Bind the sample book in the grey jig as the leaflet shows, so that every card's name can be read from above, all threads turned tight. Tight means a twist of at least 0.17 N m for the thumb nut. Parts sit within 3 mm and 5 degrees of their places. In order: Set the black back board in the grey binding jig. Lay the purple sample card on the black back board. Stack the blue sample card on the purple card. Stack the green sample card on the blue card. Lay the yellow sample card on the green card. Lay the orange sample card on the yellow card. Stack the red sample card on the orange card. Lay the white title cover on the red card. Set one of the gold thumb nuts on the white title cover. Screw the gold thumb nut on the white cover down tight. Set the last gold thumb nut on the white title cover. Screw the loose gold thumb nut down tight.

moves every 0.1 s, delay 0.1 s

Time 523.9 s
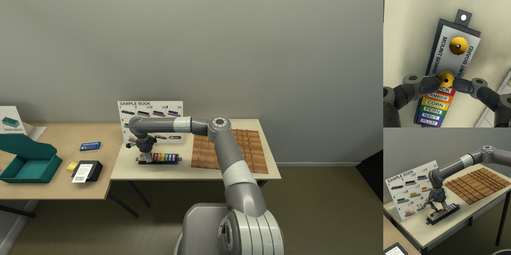C550 R435711372500600498485502599017t500478657i530611668m500518660r470609668e532631356

R501501500500553500500r500492505e502484501
R501501500500552500500i500494503r500492504
R501501500500551500500r500492504
R501501500500550500500i500496502r500494503e498482500
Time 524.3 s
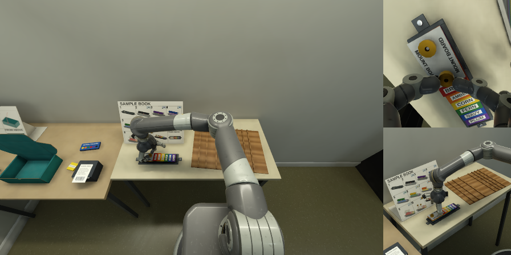C550 R436712372498600499561502579017t500478657i530602673m500518660r470600674e532624356

R501501500500549500500i500495502
R501501500500549500500e496483499
R501501500500550500500
R501501500500550500500i500498501
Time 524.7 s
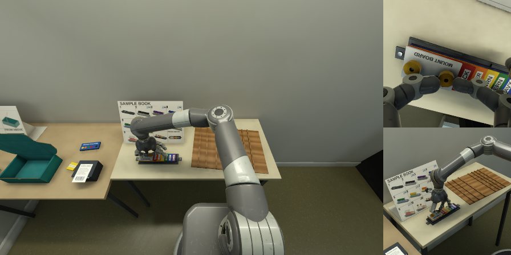C550 R436711371498600500599502515017t500478658i530596675m500517660r470595676e531615356

R501501500500550500500e492481497
R501501500499551500500
R501501500499552500500
R500501500500552500500e487479494
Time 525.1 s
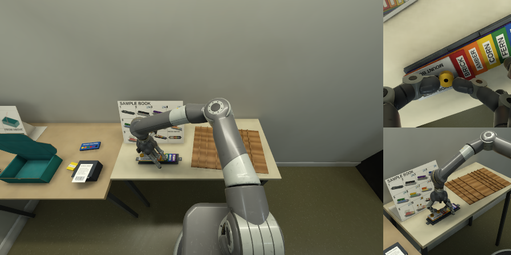C550 R435711371498600501581503441017t500478658i530595676m500517660r470595676e528605355

R500501500500552499500
R500501500500552500500e485482493
R500501500500552500500
R500501500499553500500
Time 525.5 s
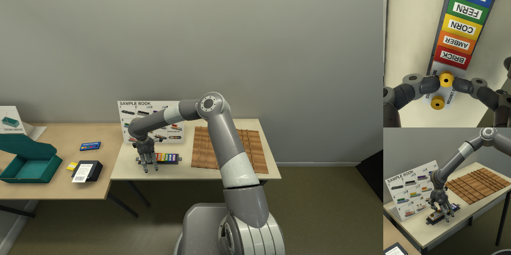C550 R435711371499600503513503401016t500478658i530595676m500517660r470595676e522596352

R500501500499554500500e482483490
R500501500500554500500
R500501500500554500500e483486490
R500501500500555500500
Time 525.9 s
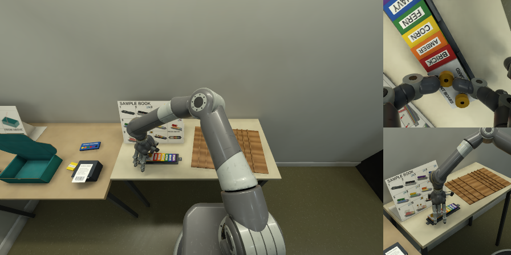C550 R435711371501600502436502423016t500478658i530595676m500518660r470595676e514587347

R500501500500548500500
R500501500500526500500
R500501500500508500500
hold
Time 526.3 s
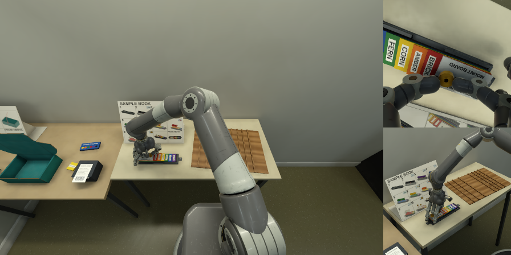C550 R435711371502600501405502469016t500478658i530595676m500518660r470595676e508583343

hold
R500500499t500503499m500495498
R500500499499495500500t500501500m500499500
R500500499499475500500t500499500m500501500
R501500499500455500500t500497500m500503500e516513511
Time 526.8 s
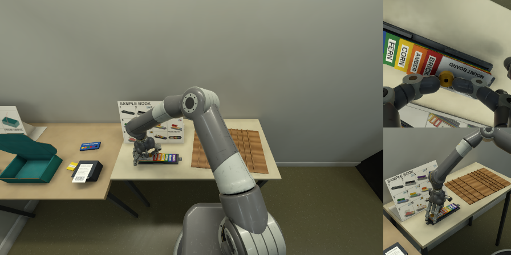C550 R435711371502600501406502467016t500478658i530595676m500517660r470595676e508583343

R501500499500447500500t500496500m500504500
R501500500500445500500t500498500i500505497m500504500r500505497
R500499500500445500500i500515492r500515492e518517511
R501500499500445500500i500517491r500517491
